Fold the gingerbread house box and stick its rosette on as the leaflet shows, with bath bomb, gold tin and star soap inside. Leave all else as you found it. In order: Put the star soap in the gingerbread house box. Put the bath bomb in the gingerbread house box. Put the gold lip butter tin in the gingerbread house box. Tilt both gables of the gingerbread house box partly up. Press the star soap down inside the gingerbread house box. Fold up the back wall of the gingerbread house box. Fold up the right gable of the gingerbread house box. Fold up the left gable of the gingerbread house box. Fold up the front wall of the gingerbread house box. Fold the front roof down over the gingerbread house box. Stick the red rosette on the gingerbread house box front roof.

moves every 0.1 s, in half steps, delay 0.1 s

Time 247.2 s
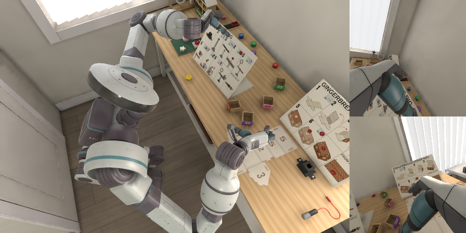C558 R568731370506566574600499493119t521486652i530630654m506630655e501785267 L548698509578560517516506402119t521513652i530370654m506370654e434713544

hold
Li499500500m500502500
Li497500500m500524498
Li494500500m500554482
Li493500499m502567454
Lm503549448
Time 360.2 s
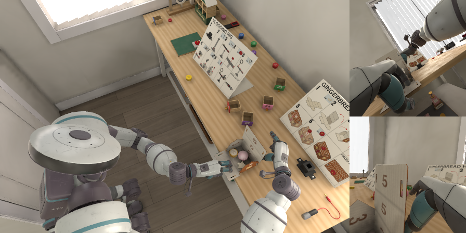C558 R591766366477573564552454572078t521491653i521625654m509554593e517764230 L539784341563576515426565482039t522473653i530413654m506413654e416813404

R494502502 L510498505498500508500t499496500i500504500m500504500
L507498503498500511500t500496500i500504500m500504500
R497500499 L503496501496500512500t500496500i500504500m500504500
L503492501494500513500t500501500i500504500m500504500
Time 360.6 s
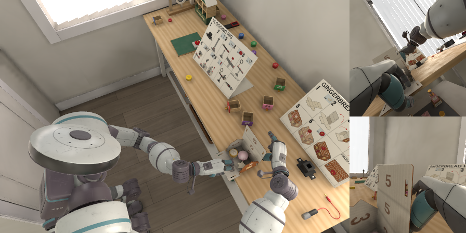C558 R589767366477573564552454572078t521491653i521625654m509554593e517765229 L542784342559579514423561482028t521468653i530419654m506419654e419812404

L504490502493500512500t500501500i500504500m500504500
L504490502493500512500i500504500m500504500
L504490502492498510500i500504500m500504500
L504486502492498510500i500504500m500505500
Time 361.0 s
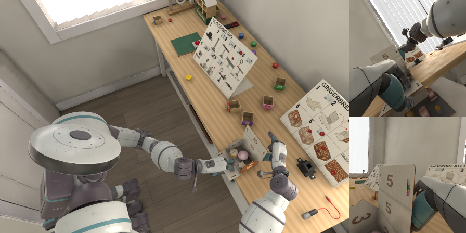C558 R589766366477573564552454572078t521491653i521625654m509554593e517765229 L542783342552585510418553479024t521468653i530424654m506423654e423811402

L506486501492498510500i500504500m500505500e524492494
L507484503492498510500i500504500m500499500e526490495
L508484505491498508500i500505500e528486499
L508484505491498508500i500505500m500497500e530484506
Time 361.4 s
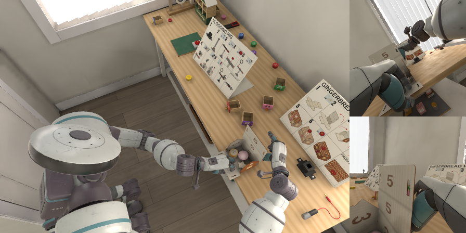C558 R589766366477573564552454572078t521491653i521625654m509554593e517764229 L543781343547588506415547475021t521469653i530428654m506428654e428809400

L510484505491496508500i500505500e532480513
L510486505491496508500t500493499i500501499m500501500e531480511
Rt501499500 L512486507492496505500t501486498i500504498m500503499e525486502
L510488505493496504500t502480496i500507497m500505498e518492495
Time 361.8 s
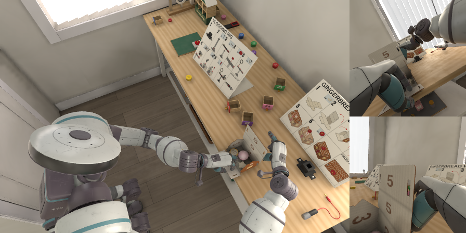C558 R589766366477573564552454572078t521491653i521625654m509554593e517764229 L545778343541591502413540471020t521470654i530434655m506425654e434806402

Lt502482495i500508497m500505498
L503496501498498501500t501486496i499508497m500505498
Rt502499500 Lt501490497i499509496m500504499
Rt502499500 Li499510497
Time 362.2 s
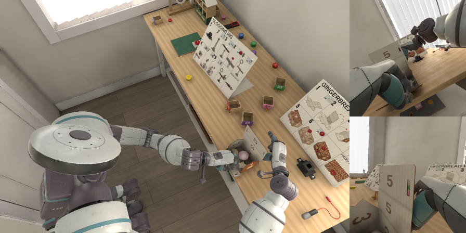C558 R589766366477573564552454572078t521491653i521625654m509554593e517764229 L546776344539592499413536467003t522457651i530436653m506431652e437805401

Rt502499500 Lt501490497m500502500
Lt501489497i500511496
R499500498 L503500501t501492498i500507497
L507496503501498497500t500498499i500501499m500499500e509490511
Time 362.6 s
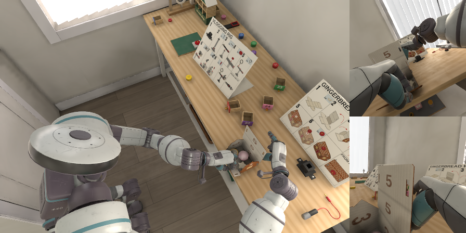C558 R589766366477573564552454572078t522491653i521625654m509554593e517764229 L546776344539592499413536467001t521457652i529437654m506434652e437805401

L513490506499496496500t500500499i500499500e514484517
R497500499 L516488506501496494500i500498500m500498500e513486513
L515486505501496494500t500501500i500498500m500498500
Rt501498499 L513486506503498491500i500498500m500498500
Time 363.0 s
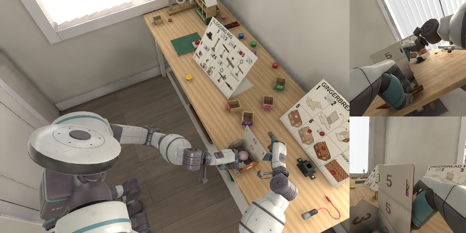C558 R589766366477573564552454572078t521491653i521625654m509554593e517764229 L548774345541591500415539465004t521459651i529437653m506433652e439803403

L516486506505498490500t500503500i500496500m500496500
L516488506508498487500t501508501i500489501m500490502
L515488505512498485500t501513501i500482501m500486502
Rt500498500 L515490505513498484500t501517501i500481501m500484502
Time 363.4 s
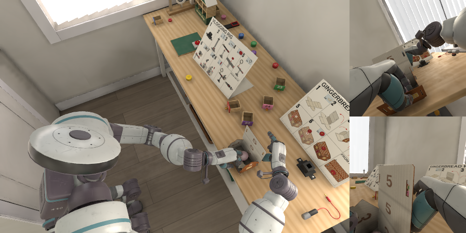C558 R589766366477573564552454572078t522491653i521625654m509554593e517764229 L552771346548588504418546465014t521464652i529431653m506428652e439802404

L515490505512498485500t501518500i500483501m500486501
L515492505510498486500t501519499i500486500m500487500
L518494505508500487500t500514499i500491500m500491500
L519496507506500491500t500508499e504492514
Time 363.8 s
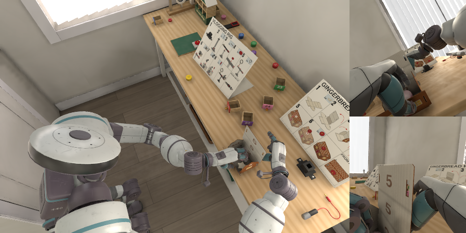C558 R589766366477573564552454572079t521490653i521625654m509554593e517765228 L555769348557582512424557468057t522486653i530409655m506409654e439801406

L517500508t500502499
L514500507t500497500i500499500
L512502504t499494501
R503500501t501499500 L510500505t499493501
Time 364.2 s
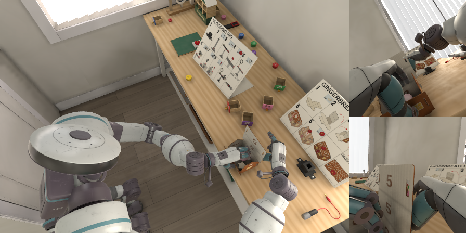C558 R589766366477573564552454572079t521490653i521625654m509554593e517765228 L559768349559579514426561470070t522495652i530405655m506404654e440800407

R508500505 L512500504t499492501
R517502508t502499500e509492513 L520502509t499491501
R525502512 L527502511t500490500
R529500512t503497499 L530500514t500489500
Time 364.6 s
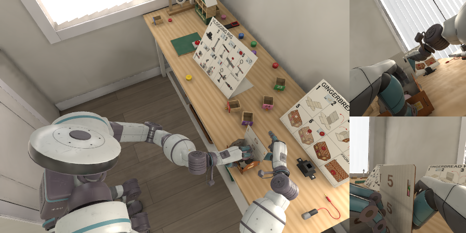C558 R591766366477573564552454572077t520492654i521625654m509554593e518764230 L561768350559579514426561470067t521491653i530404655m506404654e441799407

R527500511 L529500512t501489500
Rt503494499 Lt501490500
Rt504494499 Lt501490500
L501498502t501490500
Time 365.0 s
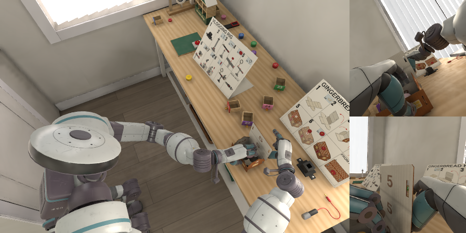C558 R596766369476573564552454572076t520493653i521625654m509554593e520763235 L566768352559579514426560470062t520487653i530404655m506404654e443798407

Rt505493499
R500502500t506493498 Lt501491500
Rt507493498 L504500502
L508502505t502491500
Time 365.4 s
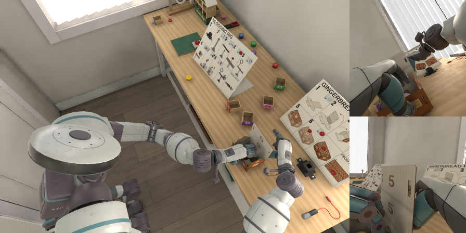C558 R596766369477573564552454572077t519492653i521625654m509554593e520763235 L566768352559579514426560470060t521484653i530404655m506404654e443798407

Rt507494498 L509502503
Rt508493498 L507500503
hold
hold
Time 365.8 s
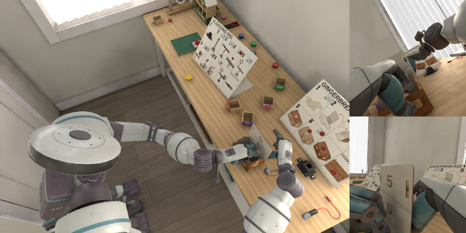C558 R596766368477573564552454572077t520492653i521625654m509554593e520763235 L567769352559579514426560470061t521485654i530404655m506404654e443798407

L507500503t502490499
L510500505e504494507
hold
Rt508492499 Lt502488499
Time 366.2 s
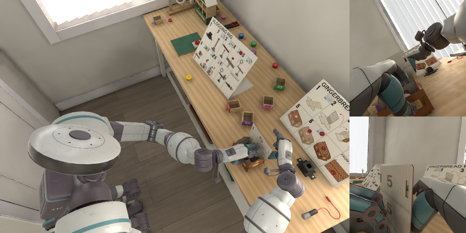C558 R596766368477573564551453572077t520492653i521625654m509554593e520763235 L568768353559579514426560470063t521487653i530404655m506404654e443798408

Lt502487499
Rt509491498 Lt502487499
Lt502487499
Lt502486499
Rt510490497 L508502505
L510502505t502485499
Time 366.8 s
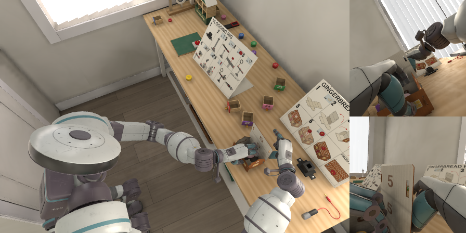C558 R596766368477573564551453572076t520493653i521625654m509554593e520763236 L568769353559580514426560470062t521486653i530404655m506404654e444797408

Rt511490497 L510502505
hold
Lt502484499
Rt514490498
Rt515491498 L507500503t502483499
R497504502 L501498502
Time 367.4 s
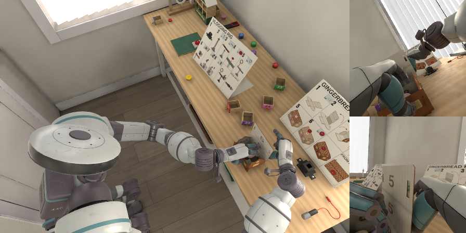C558 R596766368477574564551453572076t519493653i521625654m509554593e520763236 L568769353559580514426560470062t521486653i530404655m506404654e444797408

R499504506t514492498 L494496499
R501502504t513493498 L484492494t503483499
R501500504t511496499 L473488489
Rt508499500 L464484485e494504499
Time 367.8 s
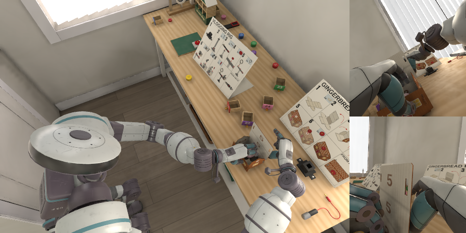C558 R597766369477573564551453572077t525492653i521625654m509554593e520763237 L567768353559580514426560470059t521483653i530404655m506404654e443798408

Rt505502501 L460476483t502492499e499502498
Rt499503501 L466454484t500503500e514494496
Rt491502501 L476434489t499511501e531484489
Rt488500500 L488428496t498511501e539476491
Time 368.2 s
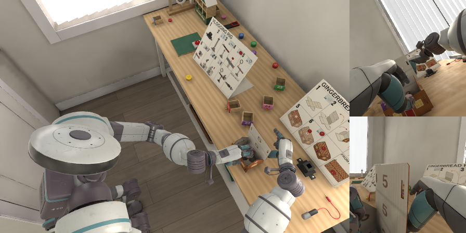C558 R597767369477573564552454572078t534491653i521625654m509554593e520763236 L559762349560579514427561470046t523470652i530404655m506404654e443798407

Rt490499500 L495440496e537476490
L499464498t499502500
L500488500
hold
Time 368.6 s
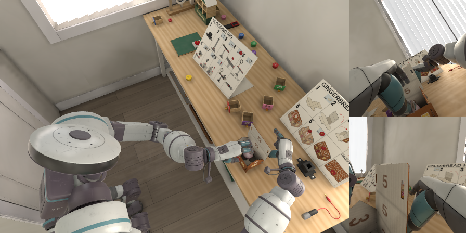C558 R597766369477573564552454572078t522491653i521625654m509554593e520763236 L557750348560579514427561470056t522481653i530404655m506404654e450794406

hold
R499500498 L508480509506500494500
R498500497 L519460518510498486500
R498500494 L530440528516498480500e519470528
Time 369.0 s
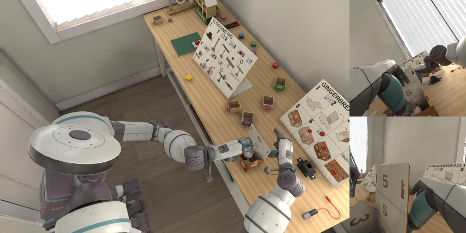C558 R597767369477573564552454572078t521491653i521625654m509554593e520763236 L558747350562577516428564471056t521480653i530404655m506404654e450793406

R498502494500502500500 L538434533518498476500e521464536
L546442534514500481500
R499502498 L552466528508500490500
L551492524504500495500
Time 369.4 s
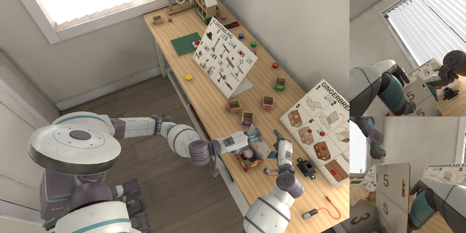C558 R596767368478573564553454571078t521491653i521625654m509554593e520763235 L567735357571566525438575478056t521480653i530404655m506404654e455787412

L544512519e501492509
L528530513e489502509
L514538507e482512505
L500542500e477520501
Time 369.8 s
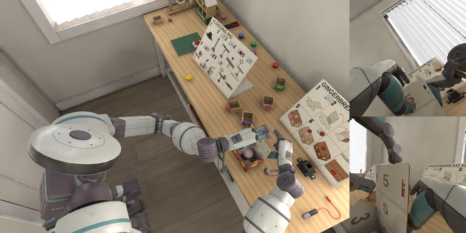C558 R596767368478573564553454571078t521491653i521625654m509554593e519763235 L575738360572565526439576479056t521480653i530404655m506404654e456785414

L488536493e478520500
L473526489e478520500
L465518487e480518499
L461514485499500503500e482516498
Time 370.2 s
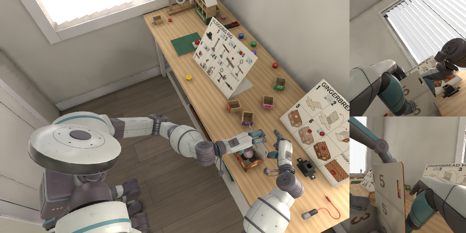C558 R596767368477573564553454571078t521491653i521625654m509554593e519763235 L572744359572564525439577479056t521480653i530404654m506404654e451789414

L463516484e483516497
L463516484e483516497
L464520485499500503500e482516495
L466524484498500504500e481516493
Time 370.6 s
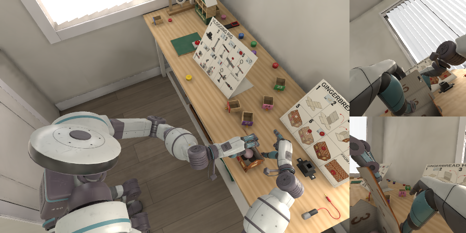C558 R596767368477573564553454571078t521491653i521625654m509554593e520763235 L564748355571565525438576479056t521480653i530403654m506404654e447792413

L469526485499500506500
L472528483499500506500i501501500
L475528483499500506500i501502500
L479532483498500508500
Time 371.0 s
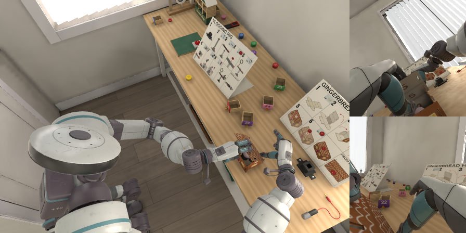C558 R596767368477573564553454571078t521491653i521625654m509554593e519763235 L557753352569568524436573478056t521480653i530403655m506404654e443796412

L481536482497500509500e491512487
L485536481497500509500e494510487
L488538482498500511500i500502500e493512486
L488542486498500511500e490512488
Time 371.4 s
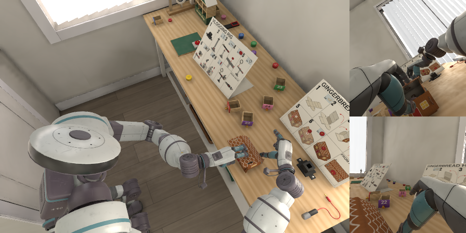C558 R596767368477573564553454571078t521491653i521625654m509554593e519763235 L553760348565572523432569476057t521480653i530403655m506402654e441799409

L491542489497500509500i499502500e486512493
L495538496497500507500i499500500m500504500e486510497
L500530500498500504500i500499500
L504524502
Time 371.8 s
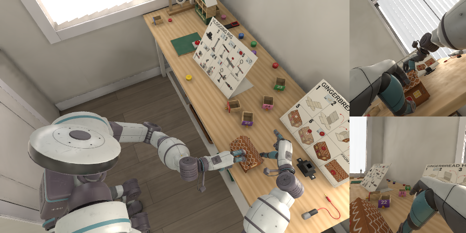C558 R596767368477573564553454571078t521491653i521625654m509554593e519763235 L551768346561576522428565475056t521480653i530405655m506404654e438801408

R500500500 L504518502i500499500
L504514502
Lm501501501
L503502501
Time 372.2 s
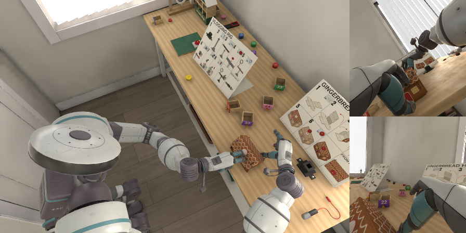C558 R596767368478573564553454571078t521491653i521625654m509554593e519763235 L552771347561576522428565475055t521480653i530404655m506405654e436802408

hold
hold
L504508499m500499500
L506510501
Rt501499500 Lm500498500
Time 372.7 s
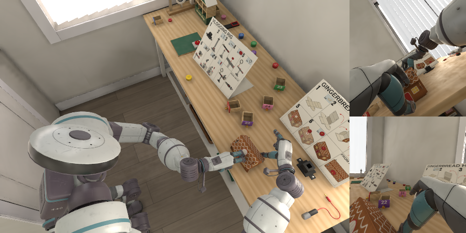C558 R596767368478573564553454571078t521491653i521625654m509554593e520763235 L552771347561576522428565475055t521480653i530404655m506405654e436802407

L504510502m500499501
Lm500499501
hold
Rt502498499
Lm500500502
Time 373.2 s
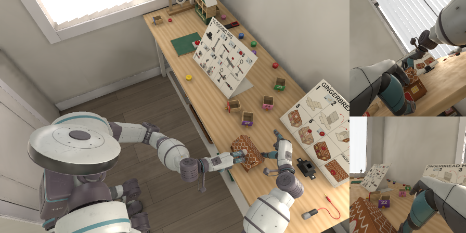C558 R596766368478573564553454571077t520492653i521625654m509554593e519763235 L552771347562576522428565475056t521480653i530404655m506404654e436803408

R503500501 L504504502
R511494498 L496492498498500504500
R522484493t502497500 L490476495e512492497
R529476493 L484460494e518488498
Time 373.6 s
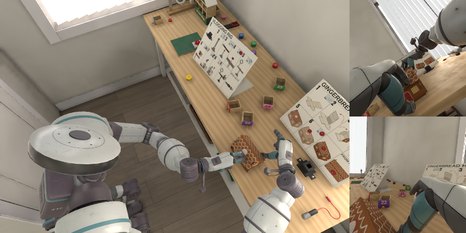C558 R597766368477573564553454571077t521492653i521625654m509554593e520763235 L552771347561576522428565475056t521480653i530404655m506404655e436803407

R530470495497500499500t499501501 L483454497m500500499e522488497
R536466496490500499500 L492448505499502503500e528486499
R544456498486500500500 L501440516499502506500e535476503
R550448500481498500500 L508430523497504507500e543468508
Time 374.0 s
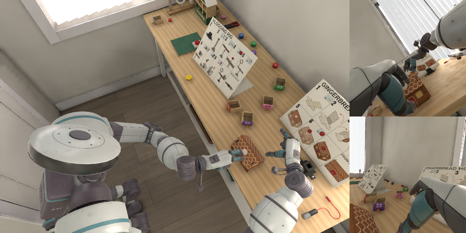C558 R602762367477574563553455572080t522489653i521625654m509554593e523757238 L549764346560577521427564475056t521480653i530404655m506404655e440800407

R552446502477498501500 L511430528497504507500e544464509
R546452501478500500500 L513440527497504507500e539466508
R533462500486500500500 L510452520499502506500
R519482497492500498500 L507474510
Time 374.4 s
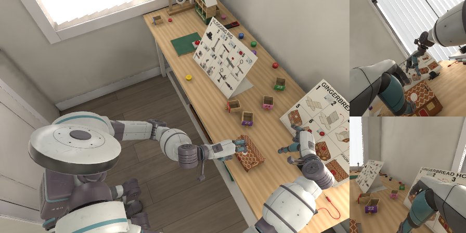C558 R614750367476583551552467579078t522491653i521625654m509554593e531742247 L551748351557580518423560476056t521480653i530404655m506404655e449793409

hold
L500500500
R498500501500500500500
hold
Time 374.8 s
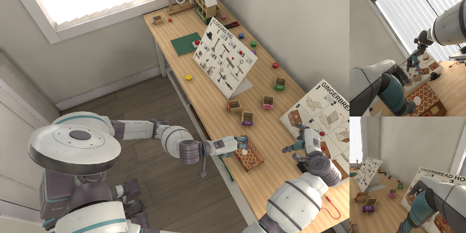C558 R616748366476585548552470580078t521491653i521625654m509554593e533738250 L551745352556581518422558476056t521480653i530404655m506404655e451791409

hold
R501500502
hold
hold
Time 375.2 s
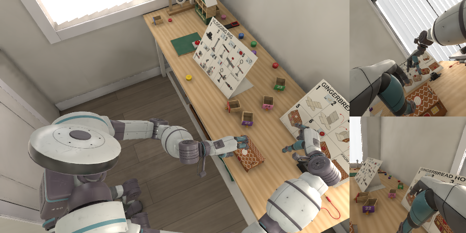C558 R616748366476585548552470580078t521491653i521625654m509554593e533738250 L551745352556581518423559476056t521480653i530404655m506404655e451791409

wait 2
Lt500503501i499495501m500506498
Lt500514502i497484502m500525485
Lt500525501i494477501m501535465
Lt500528498i493473497m502533449
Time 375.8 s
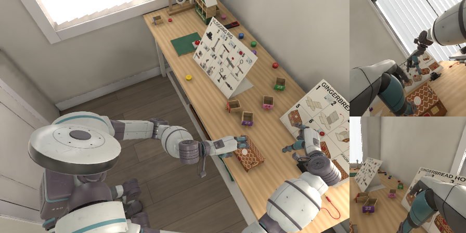C558 R616748366476585548552470580078t522491653i521625654m509554593e533738250 L551745352556581518423559476062t521489655i528393657m506421646e451791409

Lt500520497m502517456
Lm501506475
Lm501501490
hold
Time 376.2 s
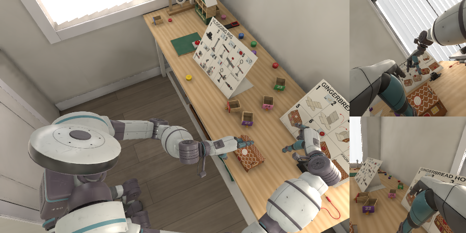C558 R616748366476585548552470580078t522491653i521625654m509554593e533738250 L551745352556581518423559476084t521513652i522371653m508445596e451791409

B500501500
B503505505
B507511513
B512519523
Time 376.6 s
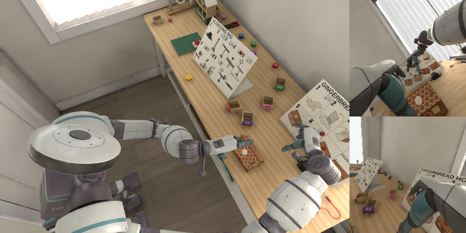C558 R616747369476584548551469580078t521491653i521625654m509554593e533738251 L551745355556581519423559476085t521514652i522371653m509446593e451791410

B515527531
B518532536
B519533538
B519532537
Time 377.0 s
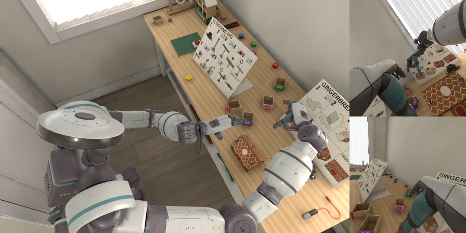C558 R612748399472585545545470584078t521491653i521625654m509554593e539738276 L548745380554581523425559469085t521514652i522371653m509446593e444791427

B517529534
R501500497 B514524528
B510516520
B505508510
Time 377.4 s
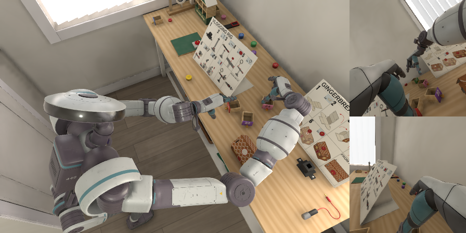C558 R603748440467585542535470589078t521491653i521625654m509554593e543738307 L542745414551581528429558461085t521514652i522371653m509446593e433791448

hold
hold
hold
hold
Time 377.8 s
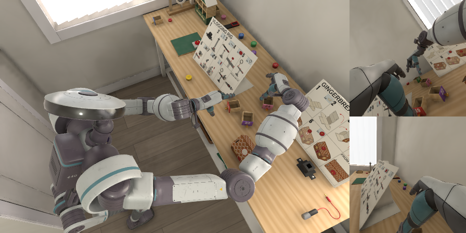C558 R602748442467585542534470589078t521491653i521625654m509554593e543738312 L541745415551581529429559461085t521514652i522371653m509446593e431792451

hold
hold
hold
hold
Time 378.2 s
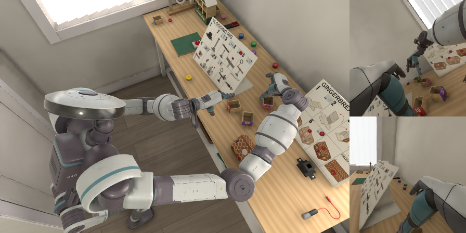C558 R602748443467585542534470589078t521491653i521625654m509554593e543738312 L541745416551581529429559461085t521514652i522371653m509446593e431791451

L496500524499498503500t500494501i500501500
L492502553497496507500t500491501i500504501
L481500581494494509500t500488501i500507501e470490539
L474498598492494510500t500489500i500509501e462488548
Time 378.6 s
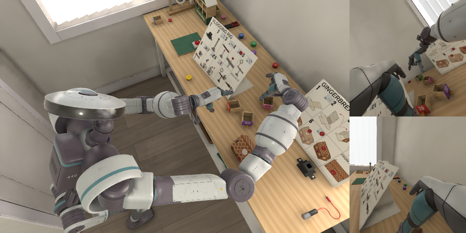C558 R602748443467585542534470589078t521491653i521625654m509554593e543738312 L539745423548583529428556459077t521507653i522374654m509446593e430791453

L465494604495494510500t500489500i500510500e457486552
L461494604495494510500t500489500i500510500e455486551
L457492602495494510500t500490499i499510500e452484551
L457492602495496510500t500490495i499510500e451484549
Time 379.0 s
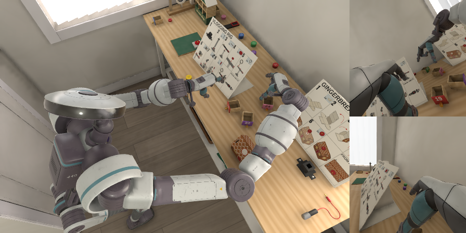C558 R602748443467585542534470589078t521491653i521625654m509554593e543738312 L531744444541587527426549453056t521493653i522387654m509446593e421788463

L456492601495496510500t502489487i500511494e450482547
L457492602495496510500t502490484i501511489e449480546
L457492602495496508500t502495489i502507489e447480544
L457492602495496508500t501498494i502504492e448480541
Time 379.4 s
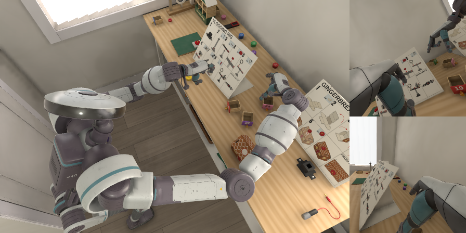C558 R602748443467585542534470589078t521491653i521625654m509554593e543738312 L522743465534591524424541450035t523479639i522402646m509446593e410785473

L460494603497496509500t500499498i500501498e450478537
L462492603497496509500i501502495e452474536
L463496605495498508500
L466498606495498508500
